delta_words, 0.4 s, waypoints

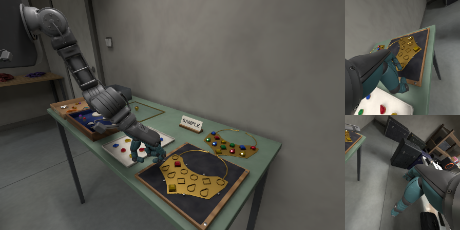R -478 190 393, 0 100 0, 44 0 -90, 96, tips 15 -12 123, 21 106 124, 4 106 125, -13 107 122. L -82 357 455, 0 100 1, -100 0 6, 14, tips 17 -26 106, 18 -68 108, 6 -43 74, -10 -41 66. Base. Camera 394, -1 39 92, 100 2 0

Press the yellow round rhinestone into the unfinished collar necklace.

R right 0 tipaway 0 L left 57 down 7 away 62 cw 4 open 1t500500500i500500500m500500500r500500500 B500500500
